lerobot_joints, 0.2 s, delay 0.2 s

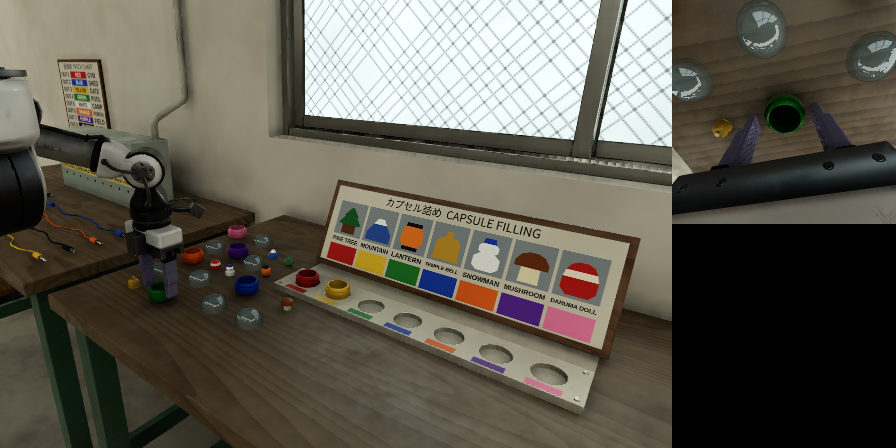R joints -98 101 104 135 -87 -72 -37, 520 186 31, 0 1 -100, 2 -100 -1, 62. Torso joints 647. Base. Camera 137 -526 416, 75 58 -33, 62 -79 2
{"j1.pos": -98.5, "j2.pos": 101.1, "j3.pos": 104.5, "j4.pos": 135.3, "j5.pos": -87.3, "j6.pos": -72.1, "j7.pos": -37.1, "grip.pos": 56, "t1.pos": 646.6, "forward.pos": 0.0, "left.pos": 0.0, "turn_left.pos": 0.0}

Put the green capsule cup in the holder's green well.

{"j1.pos": -98.4, "j2.pos": 100.6, "j3.pos": 105.3, "j4.pos": 135.2, "j5.pos": -86.3, "j6.pos": -71.8, "j7.pos": -37.3, "grip.pos": 37, "t1.pos": 646.7, "forward.pos": -0.2, "left.pos": 0.2, "turn_left.pos": 0.0}
